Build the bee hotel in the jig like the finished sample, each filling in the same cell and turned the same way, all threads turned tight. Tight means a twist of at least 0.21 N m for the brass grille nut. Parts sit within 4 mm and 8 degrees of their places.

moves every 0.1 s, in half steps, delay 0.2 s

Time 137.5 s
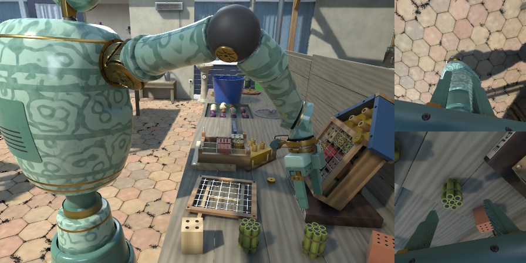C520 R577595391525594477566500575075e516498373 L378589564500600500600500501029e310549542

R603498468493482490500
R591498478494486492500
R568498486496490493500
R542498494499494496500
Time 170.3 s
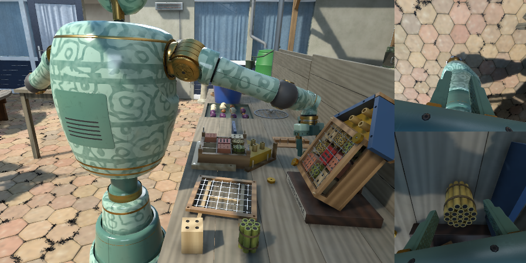C520 R615613501506597476597500524074e568541459 L384589579500600500598500522029e323549544

R500496500
R500482500
R500464500
R499442498502502499492
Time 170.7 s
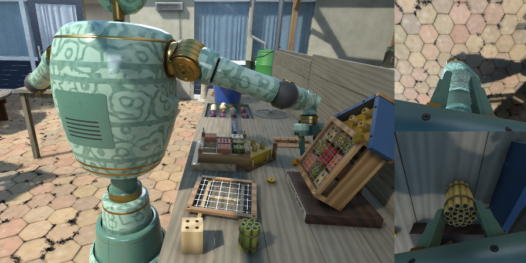C520 R615612501505597476597500524050e568540459 L384589579500600500598500522029e323549544

R497422499
R496406501
R491402504498504501500
R465418516498514501500
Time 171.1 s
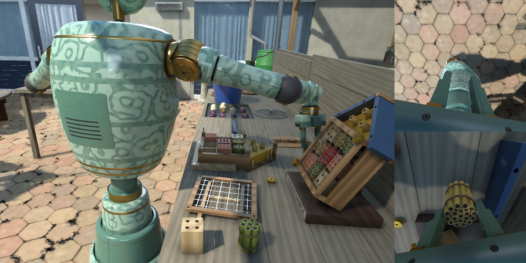C520 R615598501506597477597499523050e570533455 L384589579500600500598500522029e323549544

R436444530500524500500
R414472540500532500500
R407490545498536501500
R404500547499536503500
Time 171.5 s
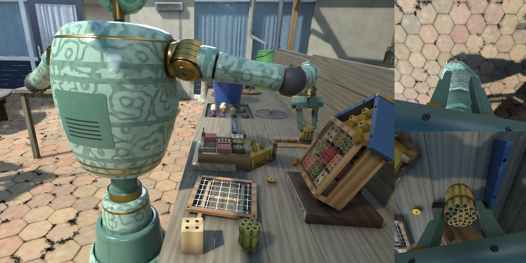C520 R606583505504597477599499511050e571528454 L384589579500600500598500522029e323549544

R401502546501538502500
R401502546501538502500
R401500546501536502500
R402500548501536502500
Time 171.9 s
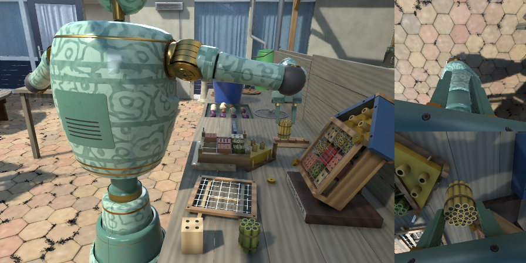C520 R585582515497597476599499484050e571529458 L384589579500600500598500522029e323549544

R402502548499538503500
R402502548499538503500
R402500548500536500500
R402500548500536500500
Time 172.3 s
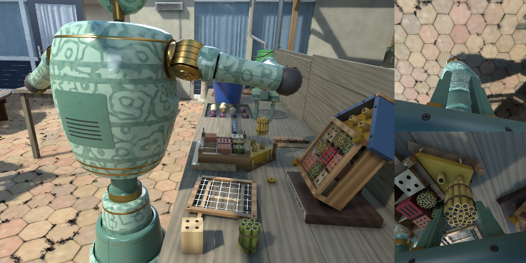C520 R565582525490597478591499458050e570531465 L384589579500600500598500522029e323549544

R404500547501536502500
R410500545501536502500e488520547
R417498541503532501500e486518545
R434500531501526502500
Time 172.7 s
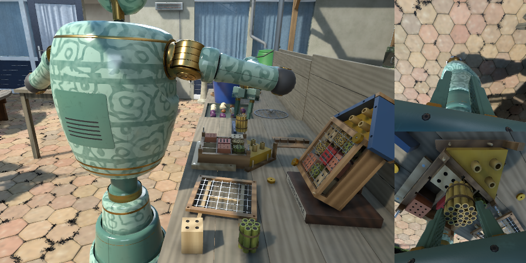C520 R544582535485597481576499435050e568534476 L384589579500600500598500522029e323549544

R457498521501518502500
R479500509
R494500502500502500500
hold
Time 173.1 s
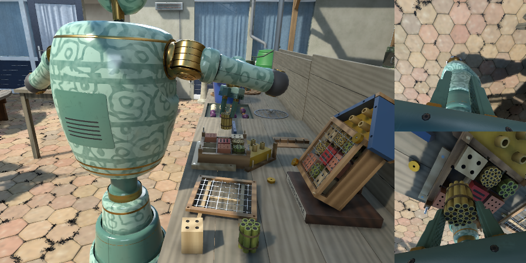C520 R531582541481597484564500424050e567535481 L384589579500600500598500522029e323549544

R500498500
R500500500
R499514496
R497528492501498502500
R498534494
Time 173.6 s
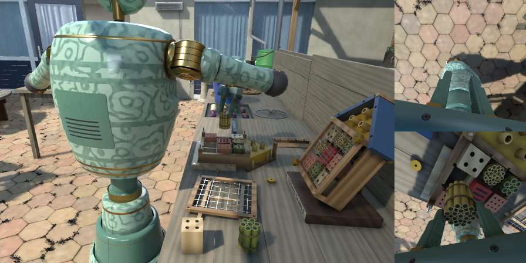C520 R531583541481597484564500423050e566536481 L384589579500600500598500522029e323549544

R499530496
R499518498
hold
hold
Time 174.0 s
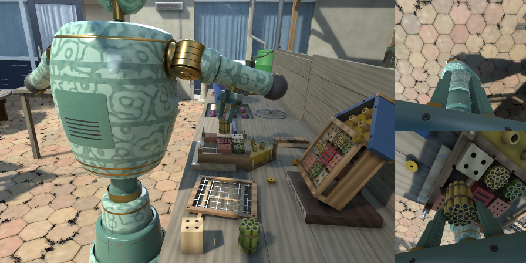C520 R531590540481597484565500424050e566539480 L384589579500600500598500522029e323549544

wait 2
R502500499
R502504499501498502500
R500516500
R500526500500500500500
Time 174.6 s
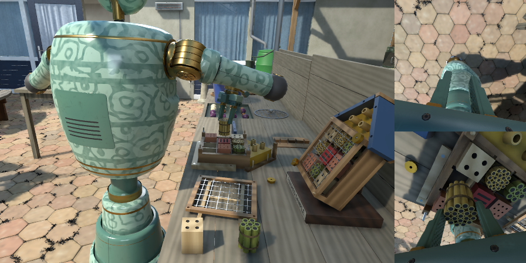C520 R531590540480597484565501424050e566539480 L384589579500600500598500522029e323549544

R500530500
R500528500
R499524498
R499522498
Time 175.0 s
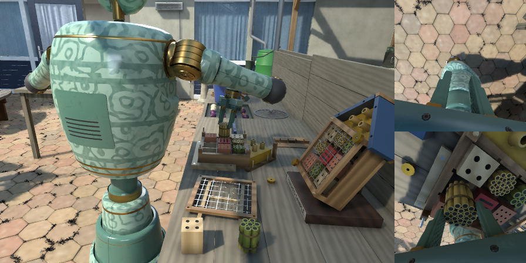C520 R531596540480597484565501424050e565542479 L384589579500600500598500522029e323549544

R502526499
R502534499
R500538500
R499538498
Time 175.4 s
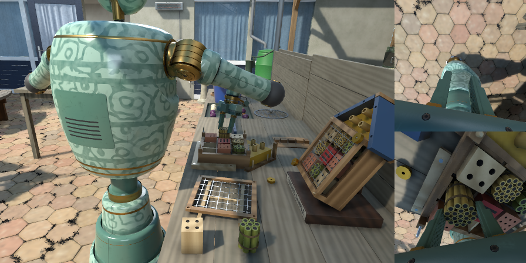C520 R531604540480597484565501424050e564545479 L384589579500600500598500522029e323549544

R499530498
R500520500e492518498
R500508500
hold
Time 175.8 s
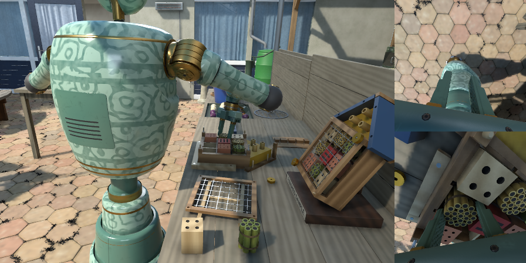C520 R531609540480597484565501424050e562549479 L384589579500600500598500522029e323549544

hold
R500502500500500500510
R500502500500500500506
hold
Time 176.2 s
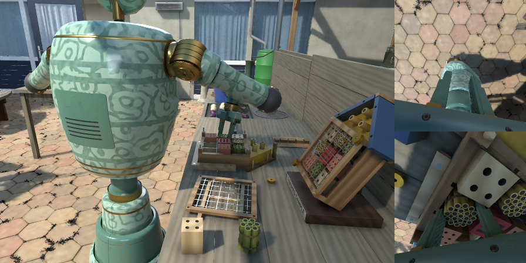C520 R531610540480597484565501424059e562550479 L384589579500600500598500522029e323549544

hold
R499490498
R499476498
R500458500
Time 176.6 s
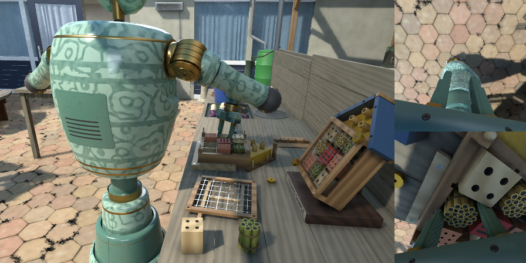C520 R531609540480597484565501424056e562549479 L384589579500600500598500522029e323549544

R500442500
R500434500
R500432500
R500440500
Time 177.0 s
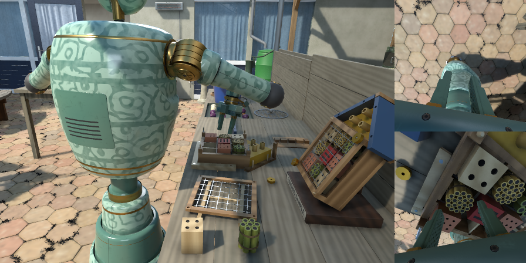C520 R531598540480597485565501424056e565543479 L384589579500600500598500522029e323549544

R499456498
R499474498
hold
R500498500
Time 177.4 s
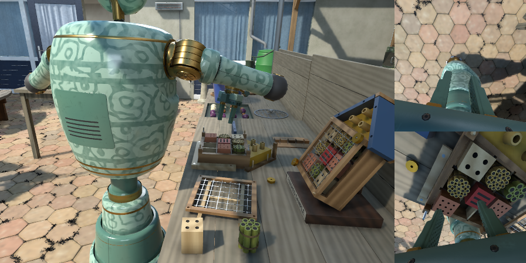C520 R531588540481597485565501424056e566538480 L384589579500600500598500522029e323549544

hold
hold
R502500496502498499500
R512500485506494494500
R526502466511484488500e516478456
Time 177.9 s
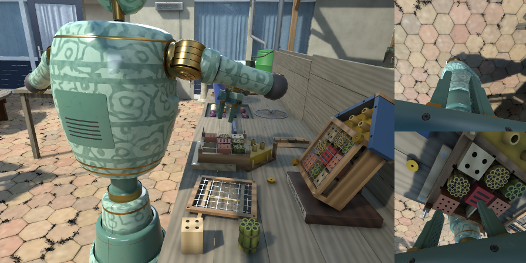C520 R531588540481597485566501425056e566538480 L384589579500600500598500522029e323549544

R534504446517474482500e523460432
R534502435518468481500e521452419
R525500436518468483500e515454418
R515500450514474488500e508466435
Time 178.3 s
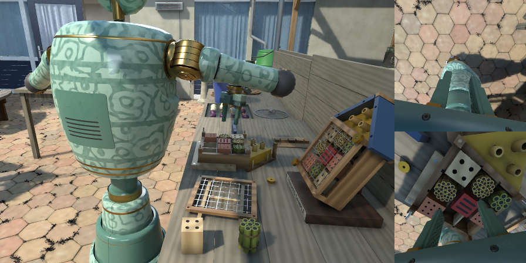C520 R538589530494600494578500437056e570531467 L384589579500600500598500522029e323549543

R506498472507484496500
R501498490502494499500
hold
R500500500
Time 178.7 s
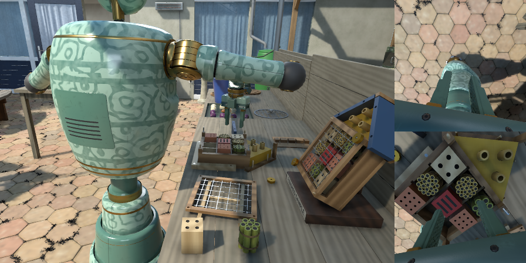C520 R540589523500600500585500448056e571526457 L384589579500600500598500522029e322549543

hold
R504500499500502500480
R511500498500510500500
R521500496501520502500
R533500492501528502500
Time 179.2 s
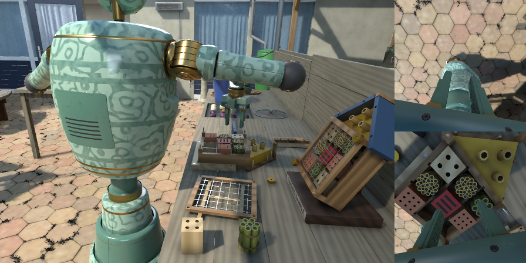C520 R540589523500600500584500447036e571526457 L384589579500600500598500522029e323549544

R543500489501534502500
R544500487502536503500
R546502489504538502500
R546502489503538501500
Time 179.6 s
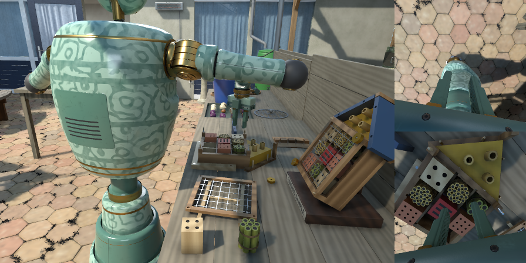C520 R548589521499600501571502429036e571523451 L384589579500600500598500522029e323549543

R546500489503538501500
R544500490503538501500
R544500490503538501500
R546502489503538501500
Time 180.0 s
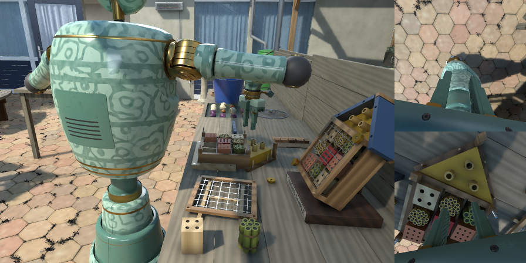C520 R558589519498600504548504412036e570521446 L384589579500600500598500522029e323549543

R547502491503538501500
R547500491503536501500
R546500489503536501500
R546500489504538499500
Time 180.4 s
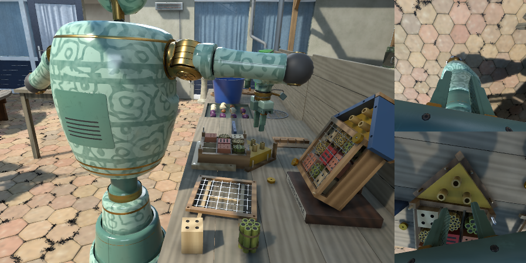C520 R567590517498600506521506403036e570519442 L384589579500600500598500522029e323549543

R546500489503538498500
R547500491502538499500
R547502491502538499500
R546502489503538498500
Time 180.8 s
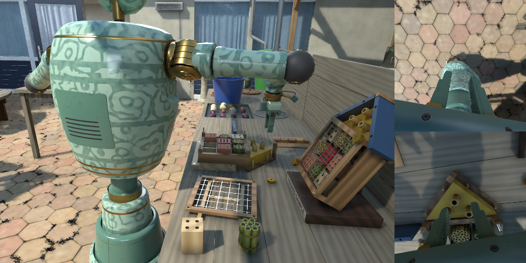C520 R577590515500600508493508401036e569517440 L384589579500600500598500522029e323549543

R546500489503536498500
R547500488503536498500
R548500490503538498500
R547502488503538498500
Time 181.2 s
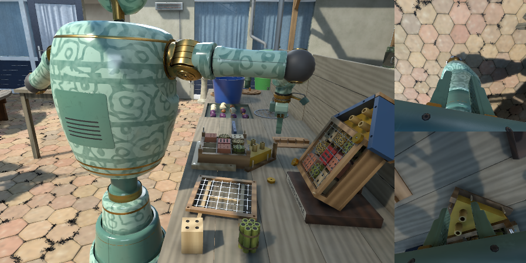C520 R588590513503599510466510407036e569517439 L384589579500600500598500522029e323549543

R546502489503538498500
R547500488503538498500
R547500488503538498500
R546500489502536496500
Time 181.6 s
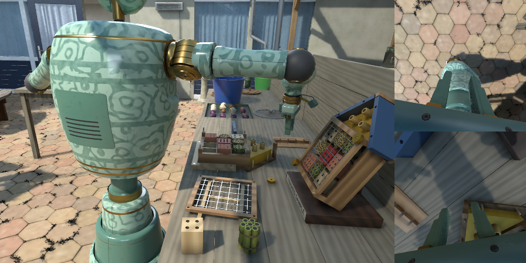C520 R598591511507599511441513420036e569517439 L384589579500600500598500522029e323549543

R546502489501536497500
R546502489501538497500
R547500488502538496500
R547500488502538496500
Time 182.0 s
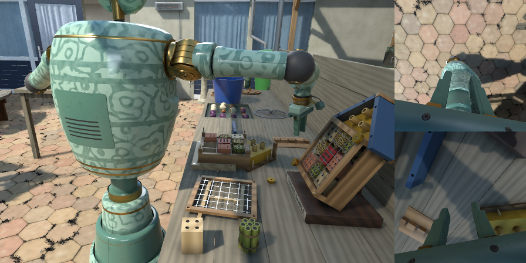C520 R608591509511599509421515440036e570518441 L384589579500600500598500522029e323549543

R547500488502538496500
R546500489501536497500
R547500488499538496500
R547502488501538494500
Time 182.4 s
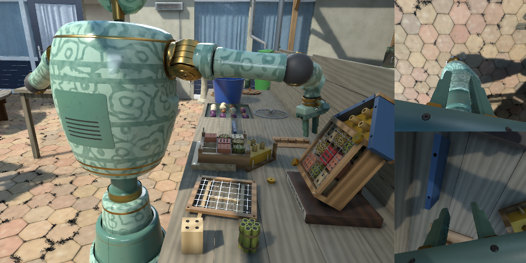C520 R618592506516599507408517465036e570520445 L384589579500600500598500522029e323549543

R546500486501536494500
R543500489501534497500
R538500489501532497500
R529500493499524496500
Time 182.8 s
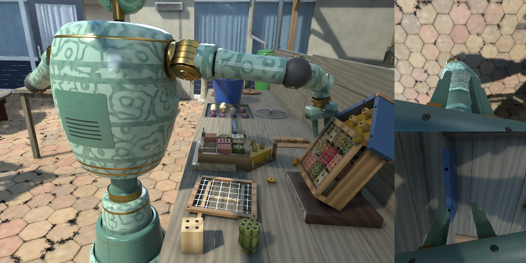C520 R628592504519598502402519491036e571523450 L384589579500600500598500522029e323549543

R518500495498516497500
hold
R502498499
hold
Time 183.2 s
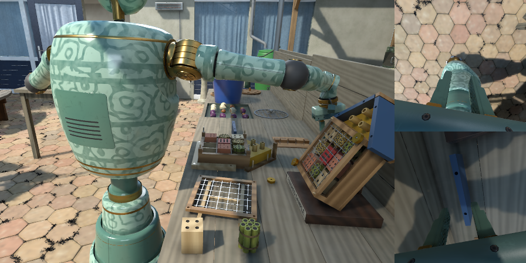C520 R634592502520598498402520507036e571525454 L384589579500600500598500522029e323549543

hold
hold
R504518499e501498509
R507538500e498508516
R512554499
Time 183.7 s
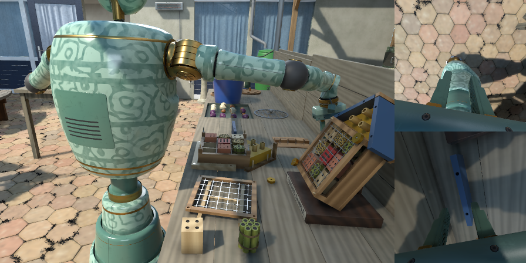C520 R634594502521598498402521507036e571525454 L384589579500600500598500522029e323549544

R512568497
R509568499502500499500
R504562499
R502548499
